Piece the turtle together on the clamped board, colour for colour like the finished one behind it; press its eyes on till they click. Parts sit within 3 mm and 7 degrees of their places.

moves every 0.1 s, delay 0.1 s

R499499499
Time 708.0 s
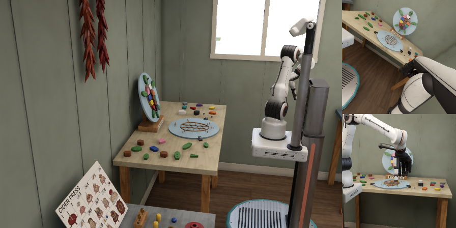C520 R710698881500600500402500521137t521485675i530648677m506649678r482650673l460647646e686602800

B500498500
B500492500
B500483501
B500474501
B500467501
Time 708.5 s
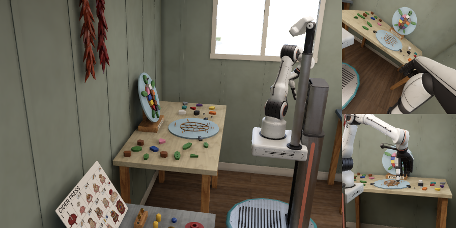C520 R711697886500600500402500521137t521485675i530648677m506649678r482650673l460647646e687601804

B500460502
B500453502
B500448502
B499442502
B499438503
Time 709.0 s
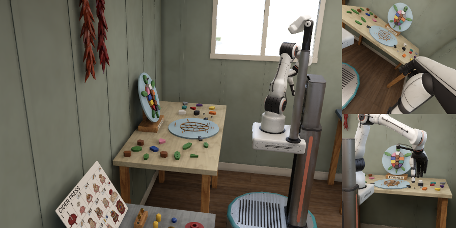C520 R716698914500600500402500520137t521485675i530648677m506649678r482650673l460647646e693601833

B500434503
B500432503
B500432503
B500432503
B500431503
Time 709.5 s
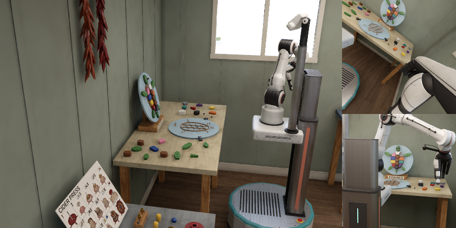C520 R722698947500600500402500519137t521485675i530648677m506649678r482650673l460647646e699602862

B500431503
R499500500 B499434502
B499440502
B500444503
B500449502
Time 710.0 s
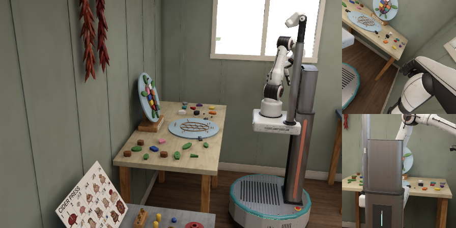C520 R729698983500600500402500518137t521485675i530648677m506649678r482650673l460647646e706602898

B500454502
B500462502
B500470501
B500477501
B500485501
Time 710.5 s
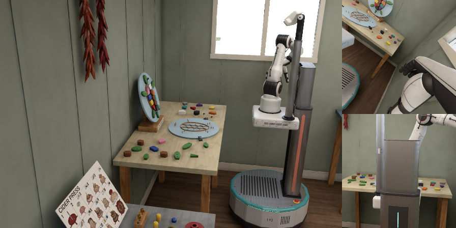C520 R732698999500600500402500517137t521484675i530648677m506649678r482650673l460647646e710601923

B500493500
hold
hold
hold
hold
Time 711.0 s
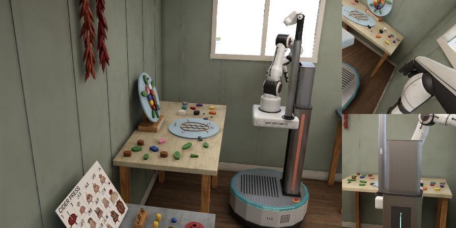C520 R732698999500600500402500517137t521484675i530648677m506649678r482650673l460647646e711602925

R499500499
R499504499e500505500
R499511499e500512500
R499517499e500518500
R499521499e500520500
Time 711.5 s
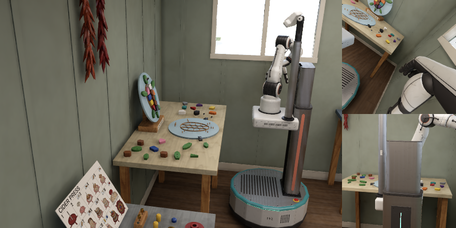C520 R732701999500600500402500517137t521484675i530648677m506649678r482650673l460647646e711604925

R499525499e501521501
R499523500e501521501
R499520500e500521500
R499519499e500520500
R499519499e500520500
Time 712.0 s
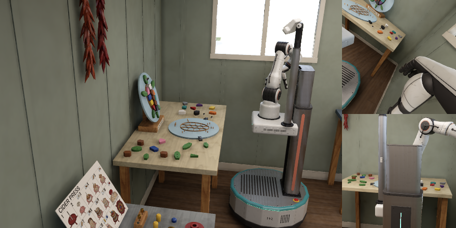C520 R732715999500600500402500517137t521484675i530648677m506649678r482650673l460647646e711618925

R499519499e500520500
R499518499e500520500
R499519499e500520500
R499520499e500520500
R499519499e500520500
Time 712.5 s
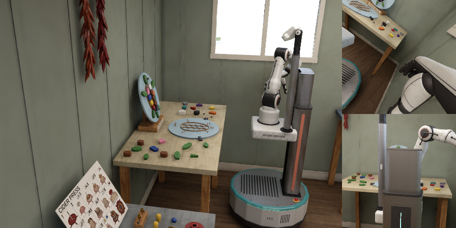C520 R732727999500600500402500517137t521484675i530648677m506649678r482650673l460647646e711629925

R499518500e500520500
R499517500e500520500
R499514499e499520498
R499507499e499513498
hold
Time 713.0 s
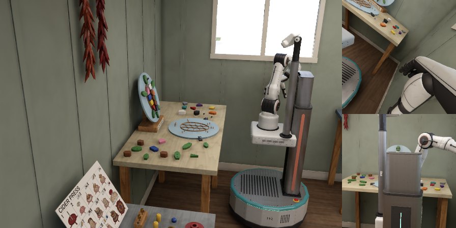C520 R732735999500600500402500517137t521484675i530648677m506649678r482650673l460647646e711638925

hold
hold
hold
hold
Rm500498500
Ri497500500m500479499r500489502l500498501
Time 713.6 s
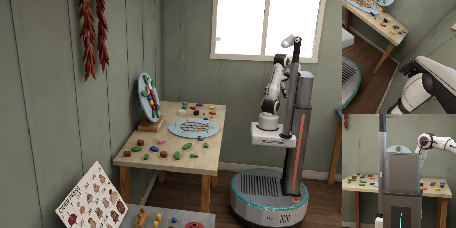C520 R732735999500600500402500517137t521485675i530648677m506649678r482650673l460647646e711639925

Ri494500500m500443482r500447494l502472509
Ri493500499m502425449r502413457l508428497
Ri495500499m503442434r504429429l510414458
Rm503475452r502469434l506446433
Rr501496467l502485452
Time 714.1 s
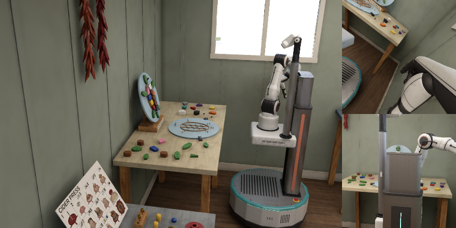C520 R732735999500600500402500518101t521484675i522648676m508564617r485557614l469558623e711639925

Rm500499494l500502479
Rm500500498r500500497
Rl501501496
Rl501500497
R492500498t500505501i500487502
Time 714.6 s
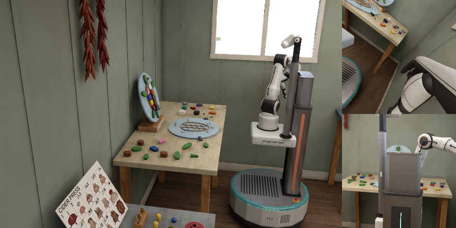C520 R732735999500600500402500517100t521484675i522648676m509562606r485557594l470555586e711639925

R481500496500501500500t500511501i500482502
R467499493500502500500t500512501i500483501
R453499489500503500500t500513500i500487500
R443499487500504500500t500512500i500487500
R439499487500504500500t500512500i500487500
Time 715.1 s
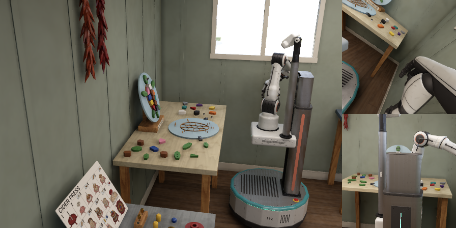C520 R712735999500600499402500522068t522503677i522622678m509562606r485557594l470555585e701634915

R438499487501504500500t500513500i500487500
R438499486501504501500t500512500i500495500
R438499486501504501500t500511500i500495500
R439500487501504501500t500499500i500499500
R438500487501504502500t500509500i500487499m500500498r500500498l500501498
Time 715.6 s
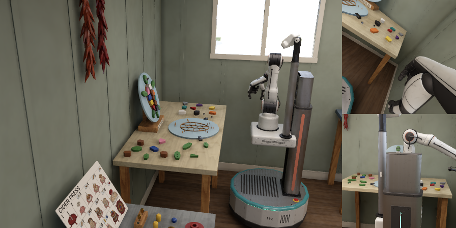C520 R679735995502600500404502529046t522519677i522610678m509562606r485557594l470555585e691632897

R439499487501504502500t500501500i500499500m500500499r501500500l500501500
R438499487500504502500t500505500m500500501
R438500487501504502500t500502500m500500501r500500501l501500501
R440500487501504502500
R438499486501504502500
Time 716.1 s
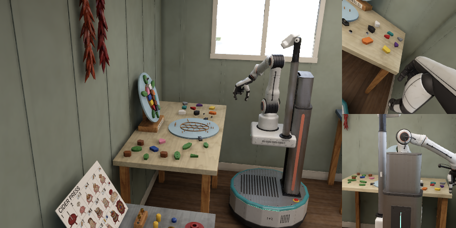C520 R649736988502600499407502536041t522523677i522608678m509562605r486557594l470556585e692633888

R438499487501504502500
R439499488501504502500
R439500488501504502500
R440500487501504502500
R442502487501504502500
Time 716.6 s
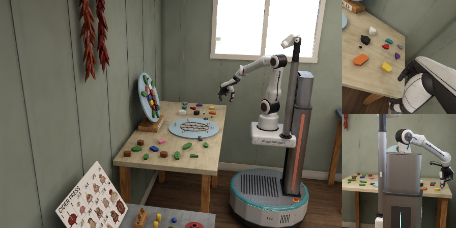C520 R612736980502600499410502544040t522524677i522609678m509562605r486557594l470556585e696632891

R447505489501503502500
R459509492501502502500
R475513495
R487512497500501502500
R495506499500501502500
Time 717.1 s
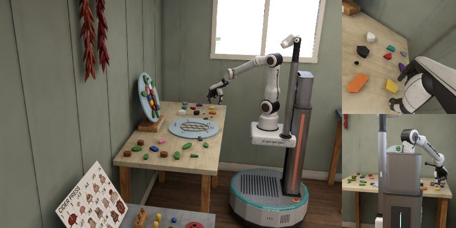C520 R594741976502600500412501547040t522524677i522609678m509562605r486557594l470556585e690632899

hold
hold
hold
hold
R496506501t500506500i500496500
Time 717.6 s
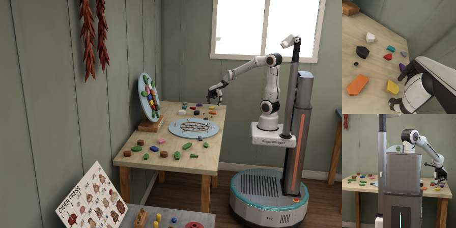C520 R593742976500600500412500547040t522524677i522609678m509562605r486557594l470556585e690632899

R491511503500499500500
R491514502i500496500
R495513501t500504500i500496500
R498512500t500516497i501484497m500500497r500501497l500500497
R500511500t500502500i500498500m499500500r500501500l500499500
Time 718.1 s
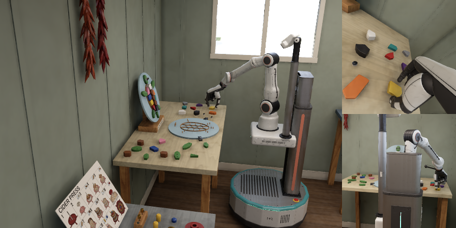C520 R590749977501600500412501547024t522535676i522599677m509562604r486557593l470556584e685633904

R500506500t500496501i499503501m500500501r500500501
Rt500491501i499507501
Rt500496500
R501499499
Rt500504500i500498500
